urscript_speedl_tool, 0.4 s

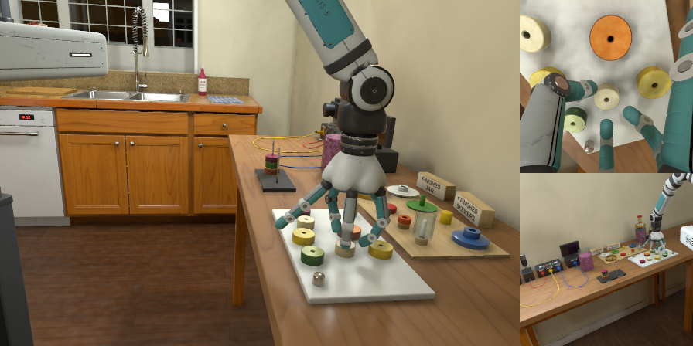R 169 290 598, 0 100 0, 35 0 -94, 45, tips 0 -31 146, 111 -36 131, 18 25 147, -18 25 146, -113 -37 129. Camera 341, 2 30 95, 100 -5 0

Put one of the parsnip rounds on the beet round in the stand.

speedl(in_tool([0.000, 0.000, 0.040, 0.00, 0.00, 0.00]), a=5)
rq_move(204)
set_thumb([0.000, 0.019, 0.000])
set_index([0.000, 0.000, 0.000])
set_middle([-0.011, -0.015, 0.001])
set_ring([0.010, -0.013, -0.001])
set_little([0.000, 0.000, 0.000])
